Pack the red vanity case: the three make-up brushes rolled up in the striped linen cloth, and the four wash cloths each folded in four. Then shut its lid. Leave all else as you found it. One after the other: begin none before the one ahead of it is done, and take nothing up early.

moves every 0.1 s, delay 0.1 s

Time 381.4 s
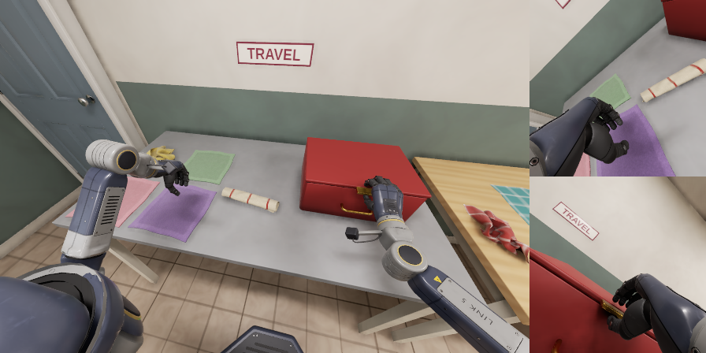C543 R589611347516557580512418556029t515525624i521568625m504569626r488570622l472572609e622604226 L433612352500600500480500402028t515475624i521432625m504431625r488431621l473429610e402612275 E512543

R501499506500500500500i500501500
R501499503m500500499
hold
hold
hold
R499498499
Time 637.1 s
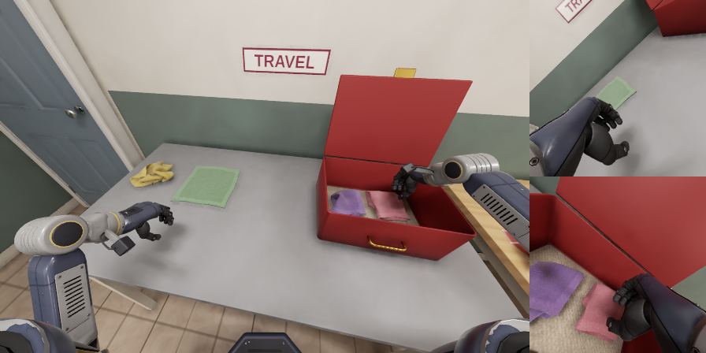C542 R625624356501600501519499598030t515524624i521569625m504569625r488570622l473571610e629577252 L427622321505599513466514407032t515477624i521430625m504429625r487429622l472427610e418633241 E500542

R496525498 L500500499
R496525498e497512499
R496526498e497511499
R496526498e497512498
R497525498
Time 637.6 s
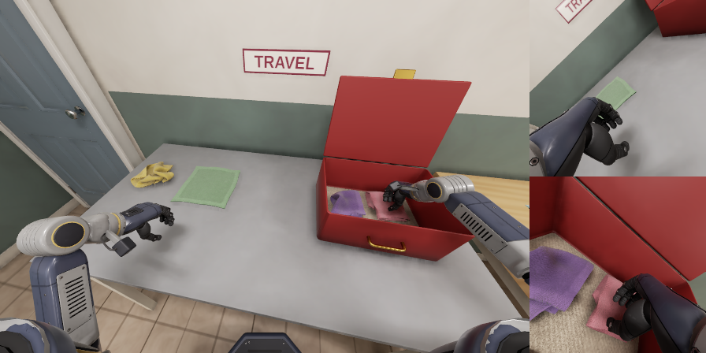C542 R623639356501600502518498598030t515524624i521569625m504569625r488570622l473571610e627585251 L427622321505599513466514407032t515477624i521430625m504429625r487429622l472427610e419633241 E500542

R498519498
R498513499
R499506499
hold
hold
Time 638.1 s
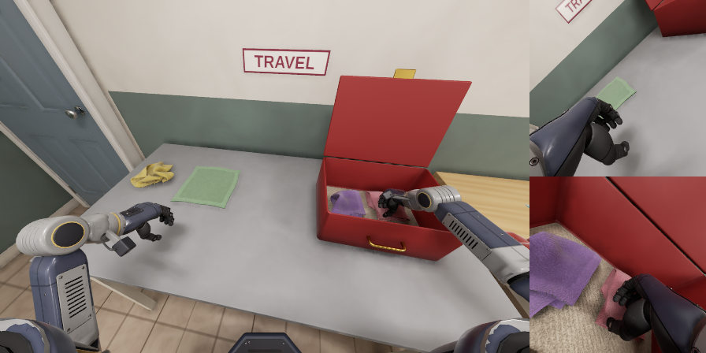C542 R622646356501600502518498598030t515524624i521569625m504569625r488570622l473571610e626589251 L427622321505599513466514407032t515477624i521430625m504429625r487429622l472427610e418633241 E500542

hold
hold
R500498500
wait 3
R500498499500503500500t500502500r500495500l500495500
R500497498500507500500t500510498i500496499m500498499
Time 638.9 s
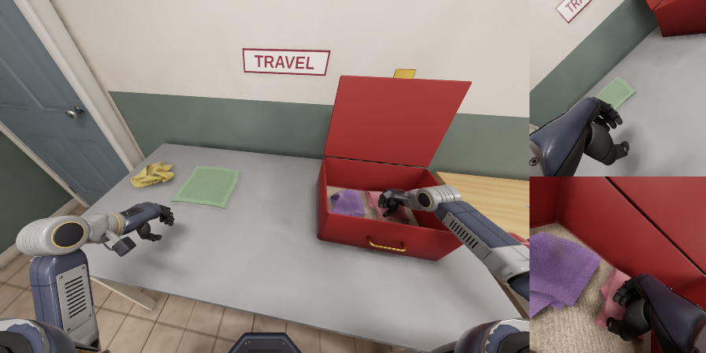C542 R623645356500600502520498598029t515525624i521569625m504569625r488569622l473571610e626589251 L427622321505599513466514407032t515477624i521430625m504429625r487429622l472427610e418633241 E500542

R499495498501511500500t500503500i500499500m500499500
R499495498501514500500t501510497i500495499m500497499r500498500
R499496497500515500500t500499501i500502501m500501501e500497505
R499497497500515500500t500507499i500498500m500498500r500499500
R499497498500515500500t499493502i500502501m500500501r500503500l499503500
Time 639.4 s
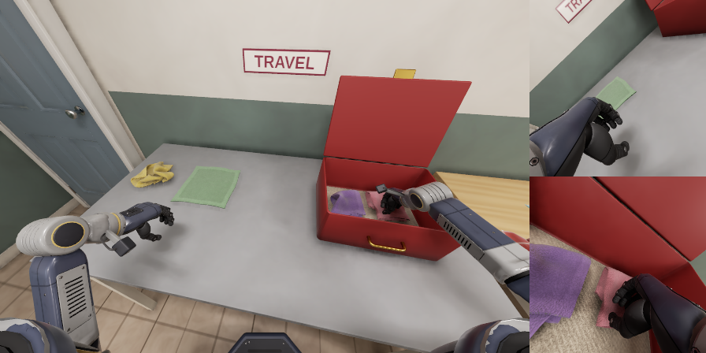C542 R623644355501600502544498590020t516532623i521567625m504568625r488564622l473567610e626588252 L427622321505599513466514407032t515477624i521430625m504429625r487429622l472427610e419633241 E500542

R499498498500515500500
R499499497500515500500
R499500497500515500500
R499500497500514500500
R499500497500514500500e497501511
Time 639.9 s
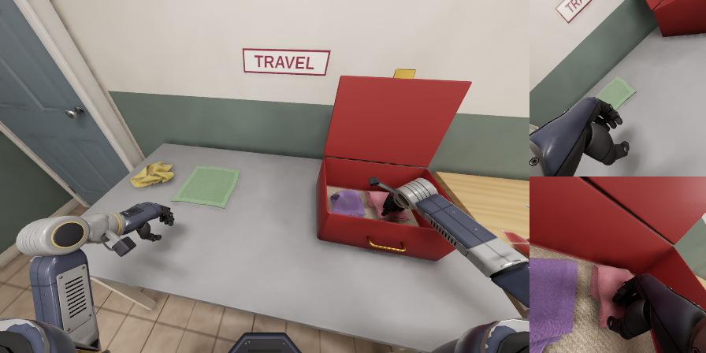C542 R622643354501600502568498573026t515526624i521567625m504567625r488568622l472570610e624591256 L427622321505599513466514407032t515477624i521430625m504429625r487429622l472427610e419633241 E500542

R499501497500515499500
R499501498500515499500
R499502498500515500500
R500503497500514500500
R500504498500511500500
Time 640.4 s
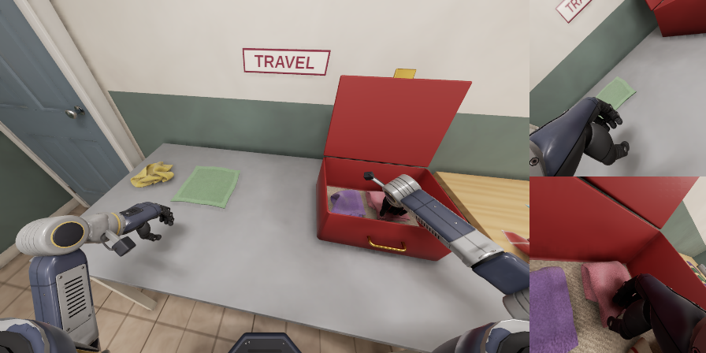C542 R622645353502600502586497551026t515526624i521567625m504567625r488568622l472570610e622593262 L427622321505599513466514407032t515477624i521430625m504429625r487429622l472427610e418633241 E500542

R499505499500507500500e497500508
R499503499500504500500
hold
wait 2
R500500499
R500502499
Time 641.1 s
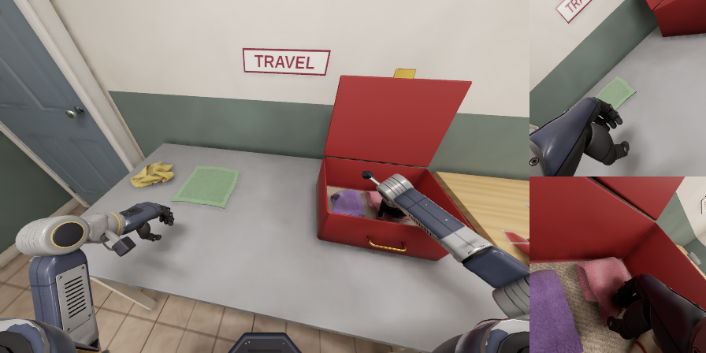C542 R622646353502600502589497545026t515526624i521567625m504567625r488568622l472570610e621593264 L427622321505599513466514407032t515477624i521430625m504429625r487429622l472427610e418633241 E500542

hold
R500502499
hold
R499501499
hold
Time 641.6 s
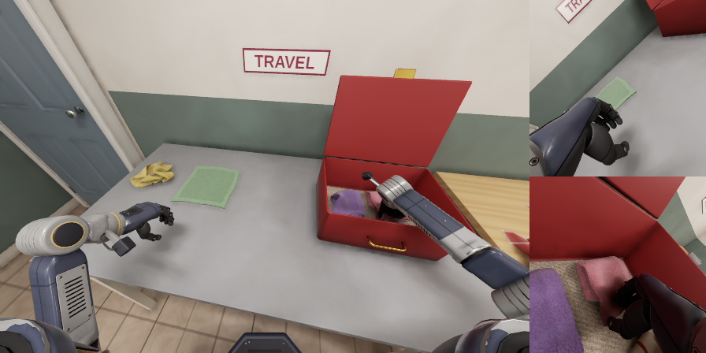C542 R622647353502600502589497545026t515526624i521567625m504567625r488568622l472570610e621593264 L427622321505599513466514407032t515477624i521430625m504429625r487429622l472427610e418633241 E500542

hold
hold
R500500499t500506500i500495500m500495500r500495500l500494500
R500501499
Rt500506500i500495500m500495500r500495500l500494500
R500501499t500505500i500495500m500494500r500495500l501494500
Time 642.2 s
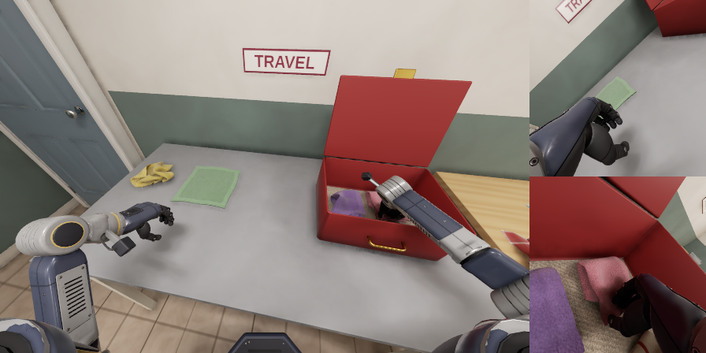C542 R622648353502600502589497545017t515531625i521563625m504563625r488563622l472564610e621594264 L427622321505599513466514407032t515477624i521430625m504429625r487429622l472427610e418633241 E500542

Rt500505500i500495500r500495500l500494500
R499501499t500505500i500494500m500494500r500495500l500494500
R499502499t500506500i500494500m500494500r500495500l500494500
Rt500506500i500493500m500494500r500495500l500494500
R500502499t500507499i500492499m500494499r500495500l500494499
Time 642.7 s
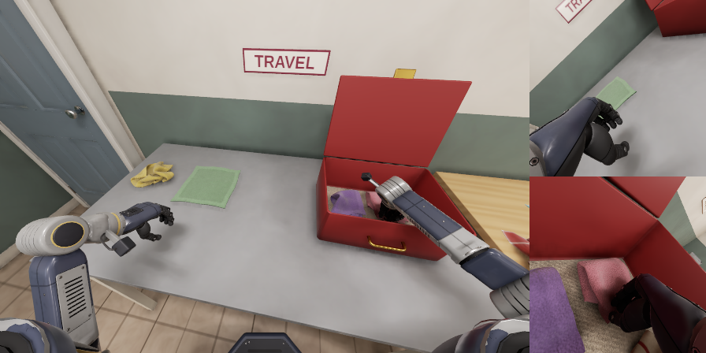C542 R622648353503600502589497545006t515536626i521558627m504555626r488555622l472555610e621594264 L427622321505599513466514407032t515477624i521430625m504429625r487429622l472427610e418633241 E500542

Rt500509499i500492499m500494499r500494500l500494499
Rt500505499i500497499m500494500r500494500
Ri500498499m500494500r500495500
Rt500513496i499491497m500497498
Rt502524491i499487495m501495496
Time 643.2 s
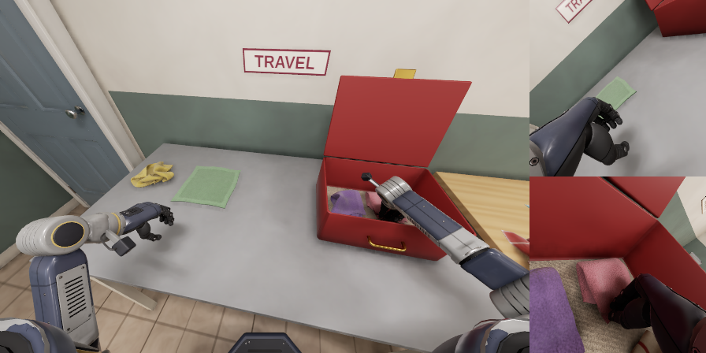C542 R622648353503600502589497545000t515536626i521551626m504550626r488548622l472549609e621594264 L427622321505599513466514407032t515477624i521430625m504429625r487429622l472427610e418633241 E500542

Rt503534486i498483493m501493495
Rt503536484i498482492m501492495
hold
hold
Rm501493497
hold
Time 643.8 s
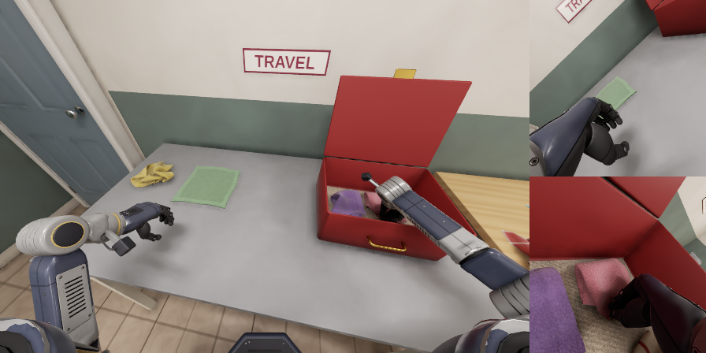C542 R622648353502600502589497545000t515540625i523551626m504550625r488547622l472549609e621594264 L427622321505599513466514407032t515477624i521430625m504429625r487429622l472427610e419633241 E500542

R500503498
Rm500492496
hold
hold
Rt504532485
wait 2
R500498499
R501495499
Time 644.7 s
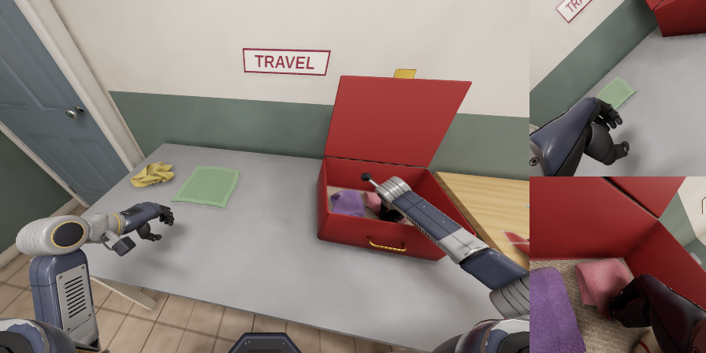C542 R622648353502600502589497545000t514541625i523551626m503550625r488547622l472549609e621594264 L427622321505599513466514407032t515477624i521430625m504429625r487429622l472427610e419633241 E500542

R500492500499500500500
R499488501
R498487503
R498487504
R499488507
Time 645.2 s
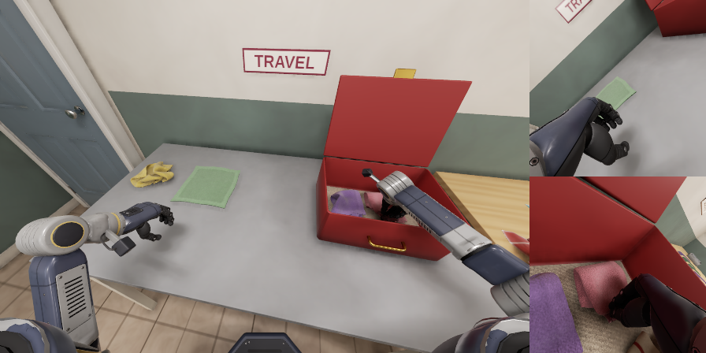C542 R622643354502600501589498545000t515541625i523551626m503550625r488547622l472549609e621591266 L427622321505599513466514407032t515477624i521430625m504429625r487429622l472427610e418633241 E500542

R499489509
R499493510
R498496511t505524488
R498498511e495495514
R498500511e495495513
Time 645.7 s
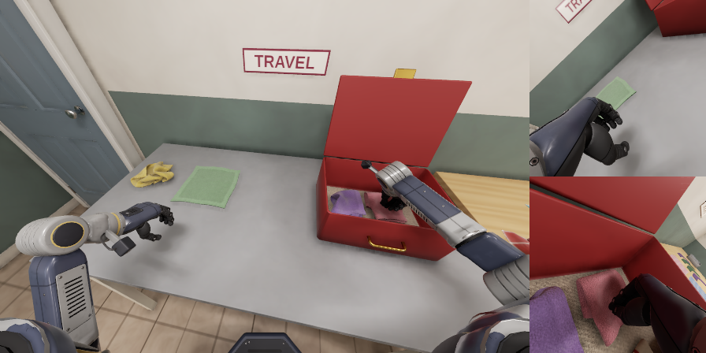C542 R621639360502600501589498545000t514548623i523550625m503549625r488547622l472549609e619589272 L427622321505599513466514407032t515477624i521430625m504429625r487429622l472427610e418633241 E500542

R499502509500500500500t502500500i498498499m501500500r500503500l500504500
R499502506
hold
Rt501504498i499495498
Rt501502499i499497499m499500500
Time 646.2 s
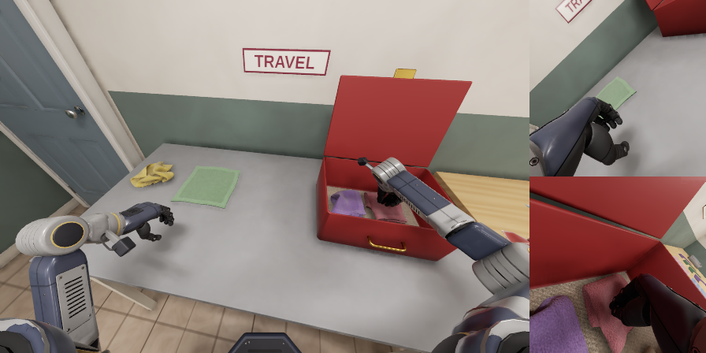C542 R621640364502600501589498545000t514545624i522552626m504550625r488550622l472553609e618589275 L427622320505599513466514407032t515477624i521430625m504429625r487429622l472427610e418633241 E500542

Rt500500499i500498499m499501500
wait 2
Rt501502499
R499499499500498500500t500497501i500502501m499504502r499505501l499504502
R499499499500494500500t500478503i502520504m498522504r498522503l497517503
R499499498500489500500t500457502i501539502m499541502r499541501l498537500
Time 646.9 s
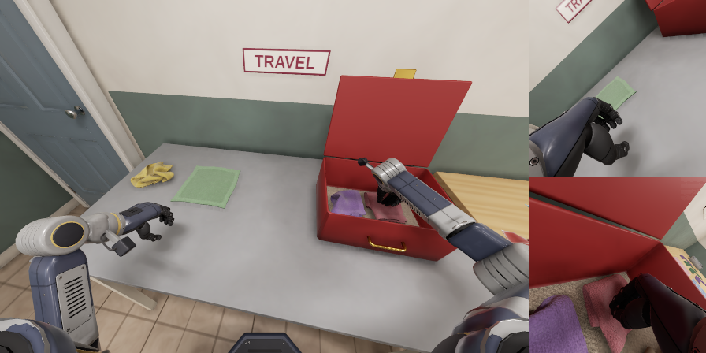C542 R621640363502600501587498549001t514540624i523556627m502556627r487557623l471558611e618589274 L427622320505599513466514407032t515477624i521430625m504429625r487429622l472427610e418633241 E500542

R497498498500485500500t501454500i499539500m500542499r499542498l501539495
R497498497500483500500i498526497m502528497r502528497
R498498497501482500500i498515497m502513498l502513495e508498485
R498498497501482500500i499508498m502504499l501504498
R498497498500482500500t500499500i500507498
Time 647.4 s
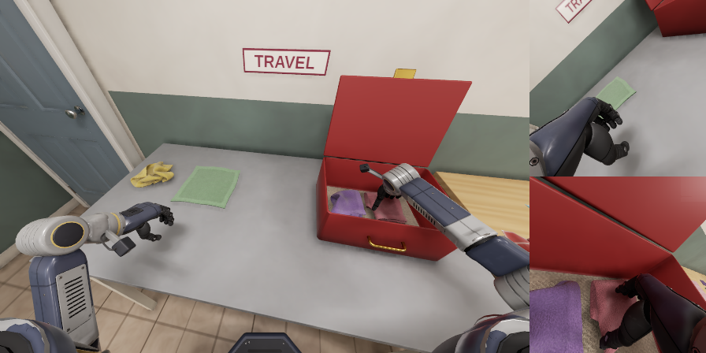C542 R619639363502600502568497574086t514495624i521593628m503598626r488598622l472598606e622588266 L427622321505599513466514407032t515477624i521430625m504429625r487429622l472427610e418633241 E500542

R497497498500482500500i500505498l500501500
R497497497500482500500i500503498l500500501
R497498497500482501500t501501500i500503498
R497498498501482501500i500504498l501500500e504497491
R498498497501483500500i500504498l500502499
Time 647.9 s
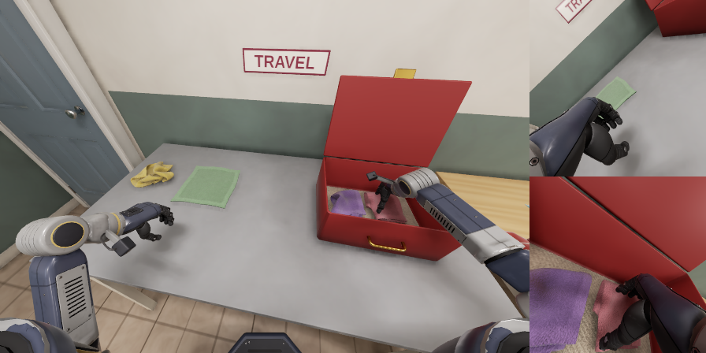C542 R618639362501600502538498592086t515495624i521594628m504598626r488598622l473597606e625588259 L427622321505599513466514407032t515477624i521430625m504429625r487429622l472427610e418633241 E500542

R498498497500482500500i500504498
R497498497500482500500i500504498
R497497498500482500500i500505498
R498498498500485500500i500505498
R499498498500489500500i500505498e501498499
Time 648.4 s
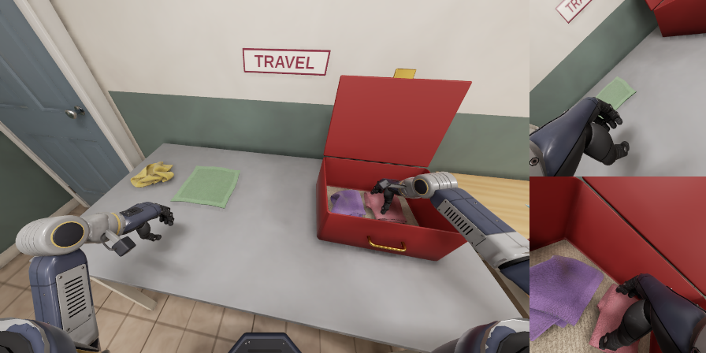C542 R616638361500600502506498600086t515495624i521594627m504598626r488598622l473599605e626588256 L427622321505599513466514407032t515477624i521430625m504429625r487429622l472427610e418633241 E500542

R499498498500493500500i500504498
Ri500504498
Ri500504498
Ri501504498
Ri501504498
Ri501504498
R499500499i500504498
Ri500505498
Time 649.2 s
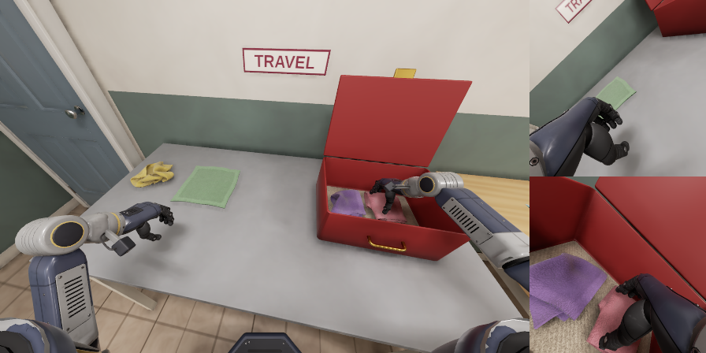C542 R616637361500600502500498600086t515495624i521594628m504598626r488598622l473599605e626587256 L427622321505599513466514407032t515477624i521430625m504429625r487429622l472427610e418633241 E500542

R499500499i500505498
Ri500505498
Ri500504498
Ri500504498
Ri500507498
Rt500499500m500494499r500499500
Rt500497499i498509497m500472492r500481498l500492503
Rt500494499i496509497m501451471r501455483l503466502
